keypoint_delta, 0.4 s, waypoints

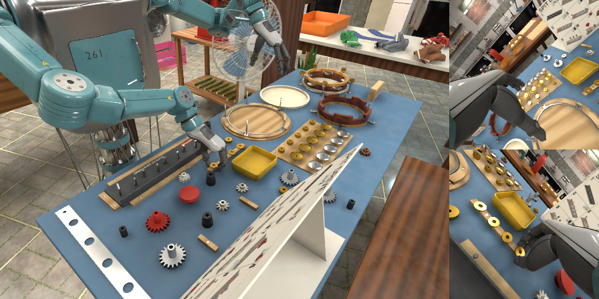R -28 544 640, -1 100 0, 87 1 -50, 17, tips 15 30 124, 24 63 126, 6 62 125. L 144 321 877, 0 100 0, -77 0 64, 96, tips 15 12 123, 24 -105 124, 6 -106 125. Base. Camera 560, 1 60 80, 100 -1 0

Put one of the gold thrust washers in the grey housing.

R500492500513500492487500508t502512497i499492498m500496498 L497500496503500497496500503t500495501i500508501m500506500 B500500500
